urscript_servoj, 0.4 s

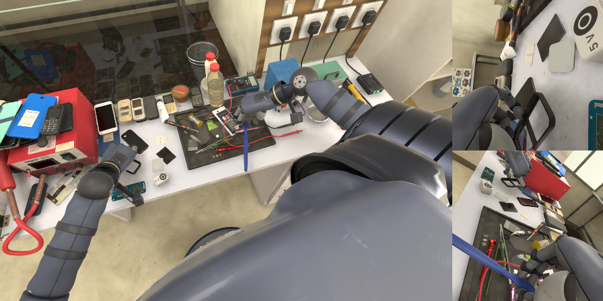R joints -20 48 11 111 84 -61 -51, 391 -323 82, 8 14 -99, 61 78 16, 7, tips 15 36 124, 24 59 125, 6 59 125, -10 42 56, -22 42 51. L joints 19 23 -48 99 6 -50 -17, 538 73 23, 50 26 -82, -49 87 -2, 26, tips 16 -19 107, 16 -76 108, 6 -45 62, -10 -42 56, -22 -41 51. Torso joints 730. Base. Head -35 62. Camera 102 -37 662, 38 -27 -89, -58 -82 0
servoj([-0.3476, 0.8389, 0.1865, 1.9423, 1.4652, -1.0598, -0.8987]) # right
rq_move(235) # right
set_thumb([0.015, 0.036, 0.124]) # right
set_index([0.024, 0.059, 0.125]) # right
set_middle([0.006, 0.059, 0.125]) # right
set_ring([-0.010, 0.042, 0.056]) # right
set_little([-0.022, 0.042, 0.051]) # right
servoj([0.3266, 0.4024, -0.8303, 1.7303, 0.1069, -0.8684, -0.2963]) # left
rq_move(185) # left
set_thumb([0.016, -0.019, 0.107]) # left
set_index([0.016, -0.076, 0.108]) # left
set_middle([0.006, -0.045, 0.062]) # left
set_ring([-0.010, -0.042, 0.056]) # left
set_little([-0.022, -0.041, 0.051]) # left
set_torso([0.730])
set_base([0.000, 0.000, 0.0000])
set_head([-0.6162, 1.0885])

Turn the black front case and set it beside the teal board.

servoj([-0.6250, 0.7501, 0.5079, 1.9297, 1.5660, -1.0180, -0.8729]) # right
rq_move(255) # right
set_thumb([0.017, 0.052, 0.118]) # right
set_index([0.022, 0.050, 0.122]) # right
set_middle([0.006, 0.051, 0.121]) # right
set_little([-0.021, 0.041, 0.051]) # right
servoj([0.2380, 0.2448, -0.7415, 1.7101, -0.2239, -1.0545, -0.0759]) # left
rq_move(226) # left
set_thumb([0.017, -0.029, 0.104]) # left
set_index([0.017, -0.065, 0.105]) # left
set_little([-0.021, -0.041, 0.052]) # left
set_base([0.000, 0.000, -0.0002])
